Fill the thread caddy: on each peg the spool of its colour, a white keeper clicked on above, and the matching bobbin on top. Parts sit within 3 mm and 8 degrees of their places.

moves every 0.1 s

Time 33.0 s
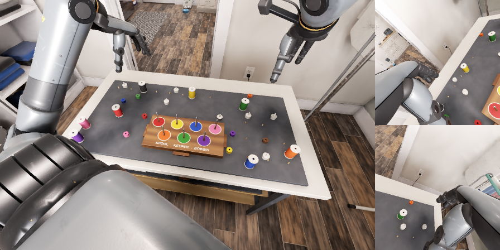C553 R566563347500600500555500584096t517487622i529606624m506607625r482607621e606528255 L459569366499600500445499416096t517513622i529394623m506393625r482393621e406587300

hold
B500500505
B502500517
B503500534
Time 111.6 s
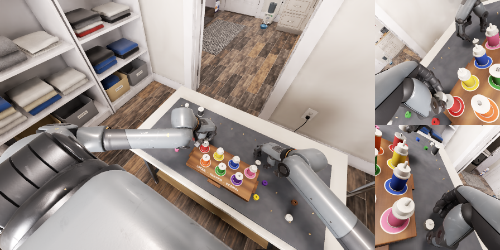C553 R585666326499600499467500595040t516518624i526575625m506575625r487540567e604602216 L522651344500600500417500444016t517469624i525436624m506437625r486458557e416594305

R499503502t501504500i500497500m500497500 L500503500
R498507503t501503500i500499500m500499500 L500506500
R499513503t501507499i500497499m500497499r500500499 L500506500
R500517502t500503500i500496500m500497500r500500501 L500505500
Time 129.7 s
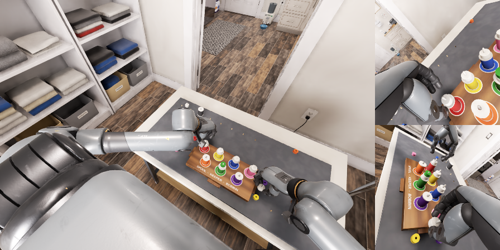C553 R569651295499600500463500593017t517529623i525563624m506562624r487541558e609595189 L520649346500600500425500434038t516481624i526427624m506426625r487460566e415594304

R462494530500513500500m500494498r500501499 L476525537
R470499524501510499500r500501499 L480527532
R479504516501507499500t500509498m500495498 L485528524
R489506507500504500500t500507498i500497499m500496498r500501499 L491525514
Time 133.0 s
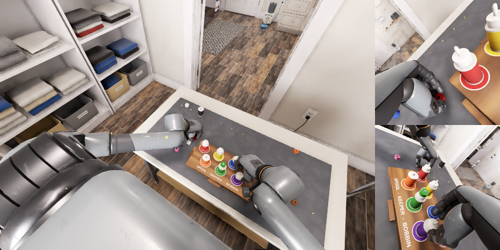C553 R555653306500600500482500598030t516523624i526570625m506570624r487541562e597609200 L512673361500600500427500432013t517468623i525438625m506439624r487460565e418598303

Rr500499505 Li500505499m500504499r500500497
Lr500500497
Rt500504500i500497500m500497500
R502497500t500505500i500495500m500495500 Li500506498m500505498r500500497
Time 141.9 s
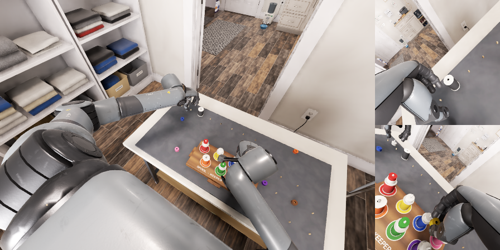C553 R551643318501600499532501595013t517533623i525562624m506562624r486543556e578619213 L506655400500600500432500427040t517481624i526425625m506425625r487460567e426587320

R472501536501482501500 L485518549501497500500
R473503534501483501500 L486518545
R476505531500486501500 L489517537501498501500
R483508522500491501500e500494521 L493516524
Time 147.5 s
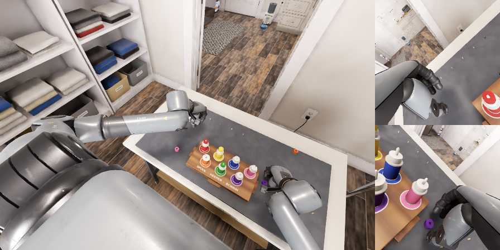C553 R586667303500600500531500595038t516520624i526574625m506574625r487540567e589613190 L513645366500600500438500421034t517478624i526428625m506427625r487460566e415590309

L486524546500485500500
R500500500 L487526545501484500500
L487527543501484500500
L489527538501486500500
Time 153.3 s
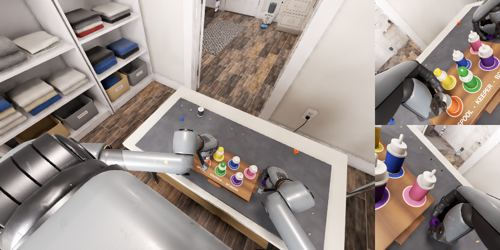C553 R586674305500600500529500596017t517530624i525563625m506563625r487540567e587614192 L523653326500600500425499433016t517471623i525438624m506438624r487458557e415599298

Rt500499500i499494500m500494500 L500506500
Rt500503499i500498499m500498499 L500507500
Rt501508498i500498499m500498498r500500498 L500505500
Rt502514496i500497498m500498497r500500497 L500502500
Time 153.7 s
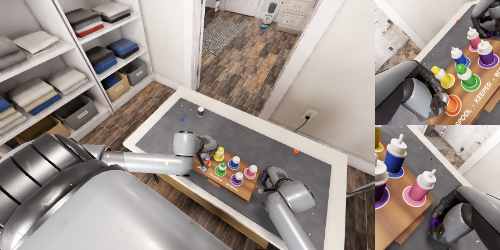C553 R587674305500600500529500596015t517529624i525561625m506561625r487540566e587614192 L523655326500600500425499433016t517471623i525437624m506438624r487458557e416600297

Rt501512497m500497498
Rt501511497i500494498m500494498r500500497
Rr500500497 Lt500493498i500504499m500502499r500499500
L500500500500502500500t500498500i500501500m500501500r500499500
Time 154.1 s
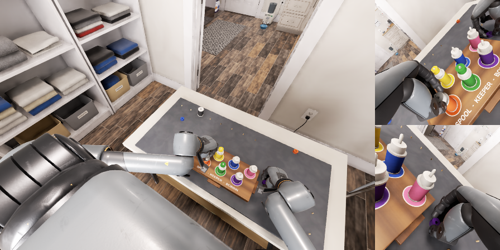C553 R587674305500600500530500596013t517532623i525561625m506561625r487540562e587614192 L523656326500600500425500433017t517471623i525437624m506438624r487458557e416600297

Rr500500497 L500500500500503500500t500501500i500499500m500499500r500501500
Lt500501500i500499500m500499500r500501500
Lt500502500i500498500m500498500
Rr500501498 Lt500502500i500497500m500497500
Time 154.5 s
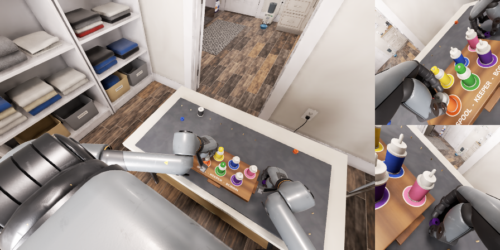C553 R587674305500600500530500596013t517532623i525561625m506561625r487540560e587614192 L523656326500600500424500435020t517473623i525436625m506437624r487458557e415599297

L500499500t500505500i501494500m500494500r500500502
L500494500t500504500m500494500r500501505
Rr500501498 L500490500t500502500r500502506
L500493500r500501506
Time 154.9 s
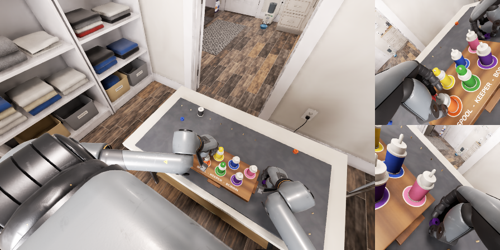C553 R586674305500600500529500596013t517532623i525561625m506561625r487541558e587614192 L523653326500600500424500435030t516477623i526430625m506430624r487459561e415599298

Lr500500505
hold
Lr500500502
L500499500t500497500i500502500m500502500
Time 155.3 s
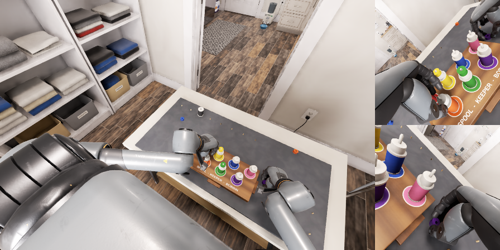C553 R586674305500600500529500596013t517532623i525561625m506561625r487542556e587614192 L523653326500600500424499435030t517477623i526430625m506430624r487460566e415599298

L498496501t500495500i500505500m500504500
L497494503m500504500
Lt500496500i500505500m500504500
L499500501t500497500i500505500m500504500
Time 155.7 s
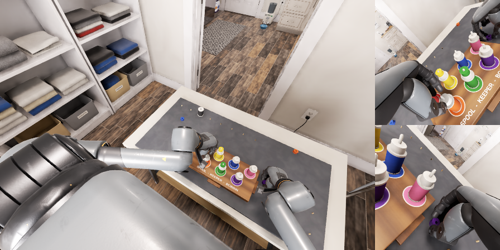C553 R587674305500600500529500596013t517532623i525561625m506561625r487542556e587614192 L522651327500600500424500435020t517471623i525435625m506435624r487460566e414598299

Lt500497500i500505500m500504500
L500501500t500497500i500505500m500504500
L500501500t500496500i500505500m500505500
L500501500t500496500i500505500
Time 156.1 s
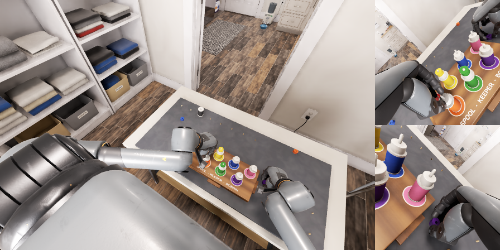C553 R586674305500600500530500596013t517532623i525561625m506561625r487542556e587614192 L522652327500600500424499435012t517468623i525441625m506439624r487460566e414598299

L500501500t500496500i500505500m500505500
L500501500t500496500i499505500m500505500
L500504500t500496500i500505500m500505500
L500507499t500496500m500505500
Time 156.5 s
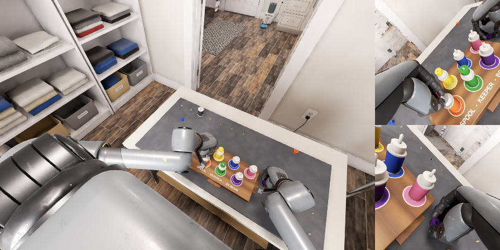C553 R586674305500600500530500596013t517532623i525561625m506561625r487542556e587614192 L522653328500600500424500435001t517464624i524446625m506446625r487460566e414598298

L499510499t500499500i500502499m500500499
L498514498500500500500t501495499i500503499m500501499r500500499
L498516498t501495498i500502499r500500497
L497517499t501495498i500502499
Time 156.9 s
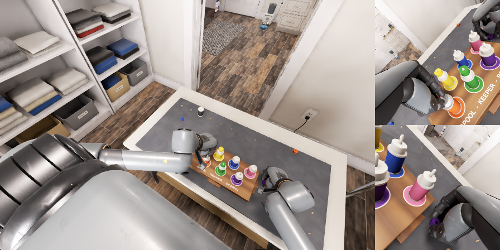C552 R587674305500600500530500596013t517532623i525561625m506561625r487542556e588614193 L523653329502600502424502436001t516465624i524448624m506447624r487460565e415599298

Lr500500497
L496515498
L496510498r500500497
L496504498
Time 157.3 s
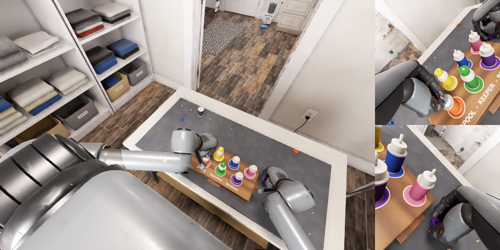C553 R586674305500600500529500596013t517532623i525561625m506561625r487542556e587614193 L523653328502600501424502435001t516464623i524447624m506447624r487460561e414599298

L497499499r500499498
L498495499t501496499i500504499
L499495499t501498500r500499499
Li499506498
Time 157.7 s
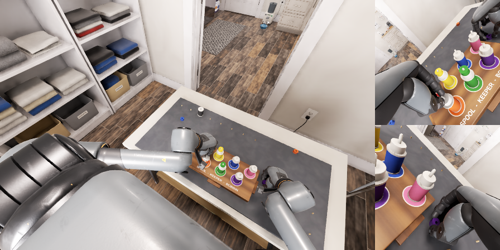C553 R586674305500600500529500596013t517532623i525561625m506561625r487542556e587614192 L522652327500600500424500435000t516462623i524445625m506447624r487459560e414598298

hold
hold
R500488500 L497491501i500505499e497492506
R499475500 L492485504t500499500i500501500e492487507
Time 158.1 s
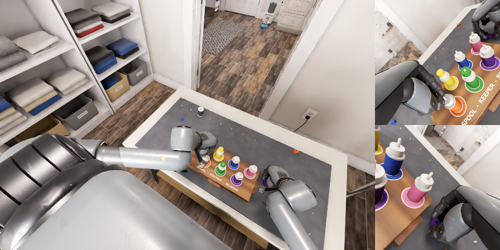C553 R586670305500600500530500596013t517532623i525561625m506561625r487542556e588614192 L521649328500600500424500435000t517461623i524448625m506447624r487459560e413597299

R499462500500498500500 L478493511t500501500i500498500m500499500
R497454500500496500500 L466505517500499500500t500506500i501491500m500494500r500501503
R485452501500494500500 L460513521t500512501i501487500m500488501r500501505
R470458501500492500500 L458518522500499500500t500516501i502484500m500483501r500501505
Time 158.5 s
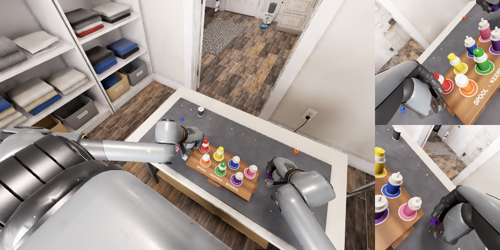C553 R582651305500600500523500597013t517532623i525561625m506561625r487542556e593611192 L507652335500600500424500435014t517469624i525438625m506439624r487460563e404587297

R457470502500491500500e502500512 L459521521500499500500t500515500i501485500m500484501r500500504
R451480503500491500500 L461522520t500509500
R452490503499491500500 L466522518500499500500
R458498502499493500500 L473521514i500499500r500500501
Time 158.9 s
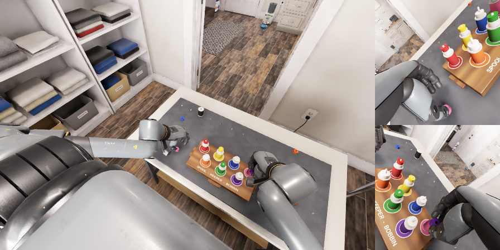C553 R562644306501600500510500600013t517532623i525561625m506561625r487542556e592613198 L492661343500600500425500434038t517480624i526426625m506426625r487459566e398578294

R470505501500495501500 L483519509
R483509500500497501500 L492515504
R493507500 L497508501
L500502500
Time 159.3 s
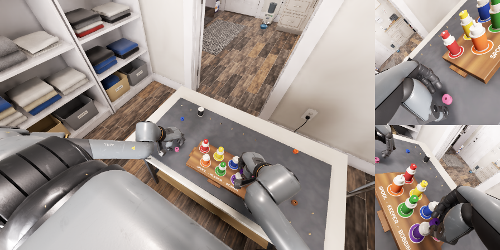C553 R555646306500600500506500600013t517532623i525561625m506561625r487542556e589615200 L488667345500600500425500434038t516481624i526426625m506426625r487460567e398579292

R500501500
hold
Lt500496500i500503500m500503500
R500503500 L502503499i500501500m500501500
R500506500 L504507499t501493499i500503499m500503499r500500499
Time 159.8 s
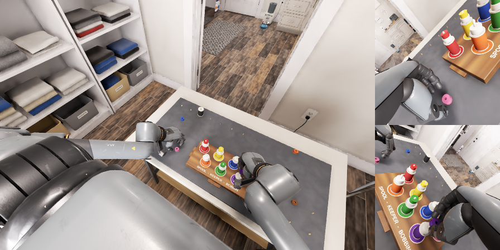C553 R555647306500600500506500600013t517532623i525561625m506561625r487542556e589615200 L488667345500600500425500434034t517478624i526428625m506428625r487460567e398580292

R500506500 L504511499t500499500i500501500m500501500r500500501
R500505500 L502513500t500496499i500503500m500502500r500500499
R500506500 L500512500t500501500i500501500r500500501
R500506500 L500507499t500498500
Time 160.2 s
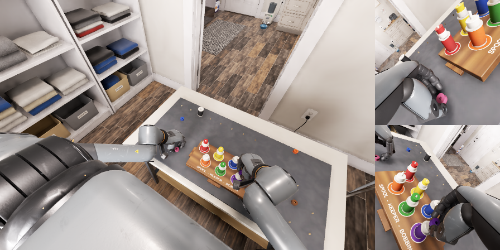C553 R555650306500600500506500600013t517532623i525561625m506561625r487542556e588615199 L489672345500600500425500434028t517474623i526430625m506429624r487460566e400585291

L500503500t500495499i500502499m500502499r500500499
L500501500t500499500i500501500m500501500r500500499
Lt500502500r500501500
Lr500500501
